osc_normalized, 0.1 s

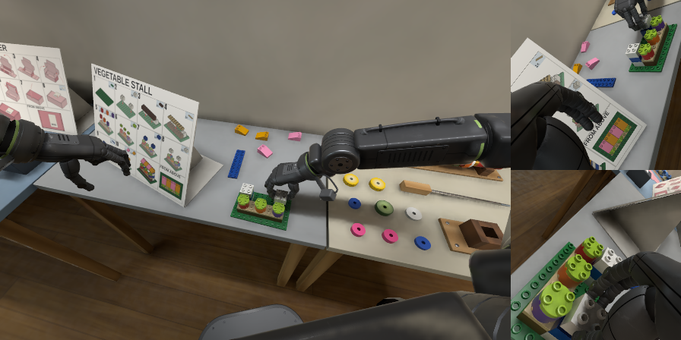R 404 -131 69, 0 0 -100, 42 91 0, 26, tips 13 18 104, 20 57 106, 5 57 105, -8 35 47, -18 35 43. L 424 238 202, 0 0 -100, -50 87 0, 54, tips 12 -6 104, 20 -73 105, 6 -73 105, -8 -34 55, -18 -33 50. Base. Head -10 50. Camera 129 -13 522, 63 -11 -77, -17 -98 0

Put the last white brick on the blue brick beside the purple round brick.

[-0.001, 0.001, -0.007, 0.000, 0.000, 0.000, 0.72, 0.000, 0.000, 0.000, 0.000, 0.000, 0.000, 0.000, 0.000, 0.000, 0.000, 0.000, 0.000, 0.000, 0.000, 0.000, 0.000, 0.000, 0.000, 0.000, 0.000, 0.000, -0.34, 0.000, 0.000, 0.000, 0.000, 0.000, 0.000, 0.000, 0.000, 0.000, 0.000, 0.000, 0.000, 0.000, 0.000, 0.000, 0.000, 0.000, 0.000, 0.000, 0.000]
